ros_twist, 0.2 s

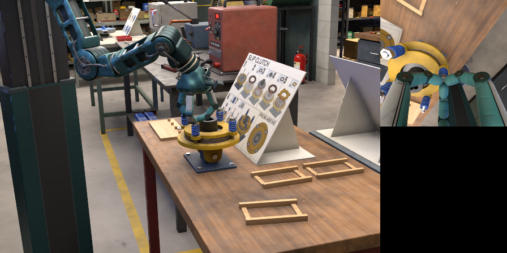R 475 194 145, 0 0 -100, -44 -90 0, 7, tips 0 -12 134, 10 6 135, -10 6 135. Base. Camera 1456 -641 529, -74 61 -29, 65 76 -4

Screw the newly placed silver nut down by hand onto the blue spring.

twist: {linear: {x: -0.003, y: 0.000, z: 0.021}, angular: {x: 0.01, y: -0.01, z: -1.52}}
gripper: {position: 0.011}
thumb: {thumb_x: 0.000, thumb_y: 0.000, thumb_z: 0.006}
index: {index_x: 0.002, index_y: 0.000, index_z: 0.006}
middle: {middle_x: -0.002, middle_y: 0.001, middle_z: 0.006}
cmd_vel: {linear: {x: 0.000, y: 0.000}, angular: {z: 0.00}}
